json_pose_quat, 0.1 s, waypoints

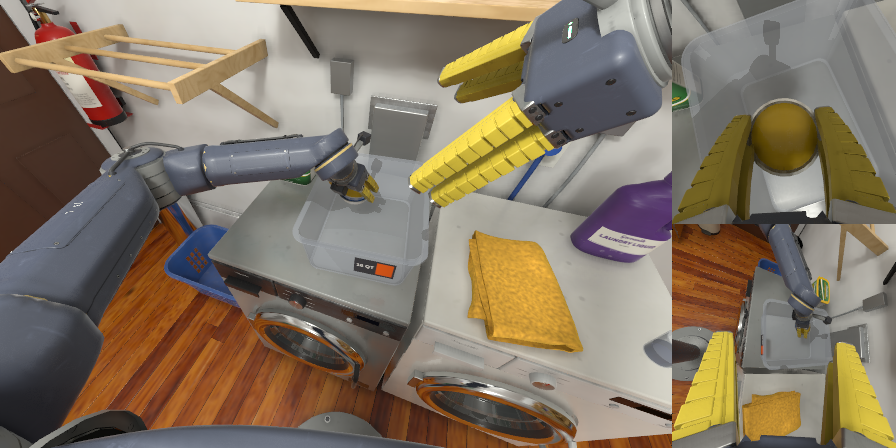R 374 -76 485, 45 52 -72, 89 -24 38, 110. L 668 6 158, 55 -23 -80, -39 -92 -1, 75. Camera 99 8 634, 67 7 -74, 10 -100 0
{"right": {"position": [0.374, -0.076, 0.485], "rotation": [0.049, -0.698, -0.613, -0.368], "gripper": 0.110}, "left": {"position": [0.668, 0.006, 0.158], "rotation": [0.060, 0.930, -0.191, 0.309], "gripper": 0.075}}

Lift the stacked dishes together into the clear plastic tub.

{"right": {"position": [0.373, -0.076, 0.485], "rotation": [0.050, -0.698, -0.613, -0.368]}, "left": {"position": [0.676, -0.014, 0.113], "rotation": [0.064, 0.927, -0.196, 0.312], "gripper": 0.072}}
